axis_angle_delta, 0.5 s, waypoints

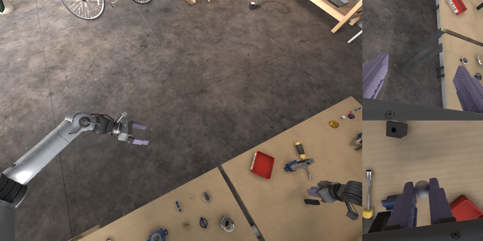R 164 -661 148, 0 0 -100, -41 91 0, 21. L 462 171 261, -4 -80 -59, -89 -24 38, 94. Base. Camera 219 -3 971, 40 -2 -92, -4 -100 0

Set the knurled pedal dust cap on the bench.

right position: -7.1 2.1 -6.6; rotation: 0.00 -0.01 -1.00 59.2; gripper: 0.0
left position: 0.0 0.0 0.0
